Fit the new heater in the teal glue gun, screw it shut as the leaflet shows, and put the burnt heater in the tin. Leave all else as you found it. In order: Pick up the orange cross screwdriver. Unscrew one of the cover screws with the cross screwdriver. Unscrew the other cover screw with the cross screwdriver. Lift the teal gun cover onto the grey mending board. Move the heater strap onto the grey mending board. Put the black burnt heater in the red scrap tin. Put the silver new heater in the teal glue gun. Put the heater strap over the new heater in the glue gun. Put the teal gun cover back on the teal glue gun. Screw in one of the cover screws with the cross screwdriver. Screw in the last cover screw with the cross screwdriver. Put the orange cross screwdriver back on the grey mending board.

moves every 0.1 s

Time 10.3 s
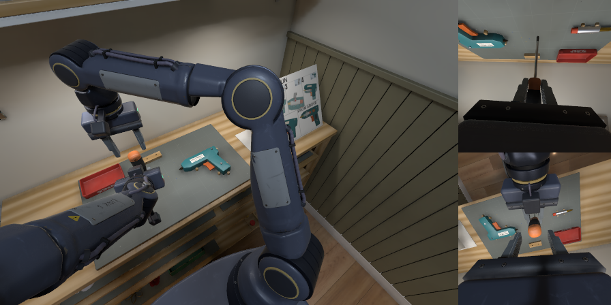C550 R433599338500600500409500459055e509546321 L433625339467558574409500459026e451532244

R500501499500500500495
R501508499
R501516499
R501525499
R501529499
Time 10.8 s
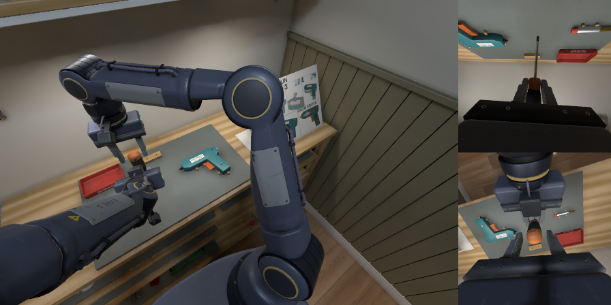C549 R433608338500600500409500459050e509547322 L433625339467558574409500459026e451532244

R501527499
R501520499
R501511499
hold
hold
R500499499500500501460
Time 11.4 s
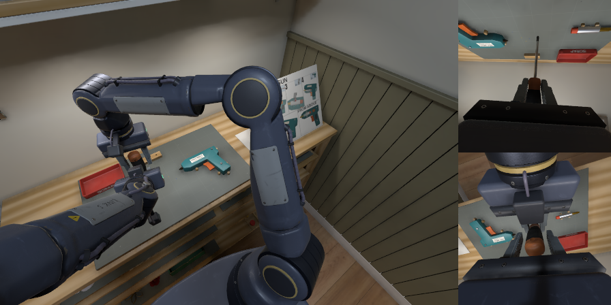C550 R433615338500600500409500459050e509548323 L433625339467558574409500459026e451532244

R500499499500500501460
R500499499500500500460
hold
R501499499500500500460
R501499499500500500467
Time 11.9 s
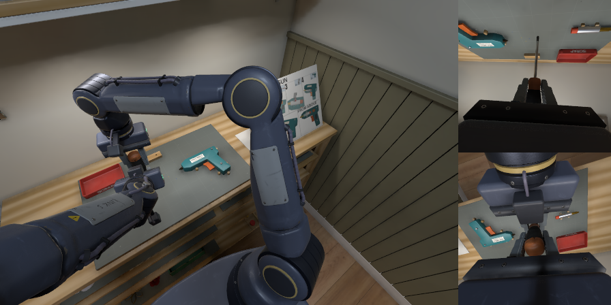C550 R433615338500600500409500459033e510548323 L433625339467558574409500459026e452532244

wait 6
R501499498
hold
hold
hold
L500500500500500500524
hold
hold
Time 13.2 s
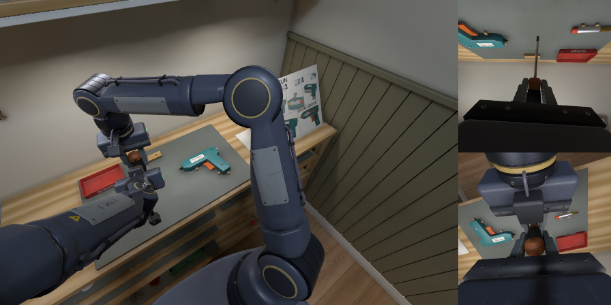C550 R433615338500600500409500459033e510547323 L433625339467558574409500459026e451532244

hold
hold
hold
hold
hold
R499499503
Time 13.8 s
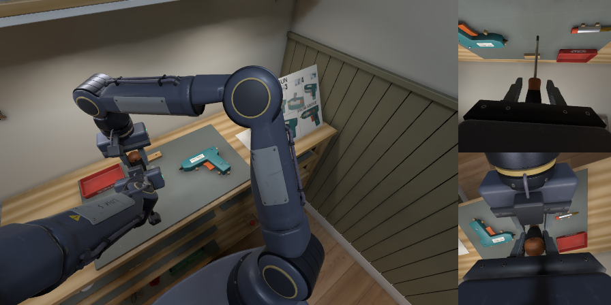C549 R433615338500600500409500459033e510548323 L433625339467558574409500459050e451532244

R496499509
R494499521
R494499534 L500499499
R505499541500510500500
R523500538501528500500e512502508
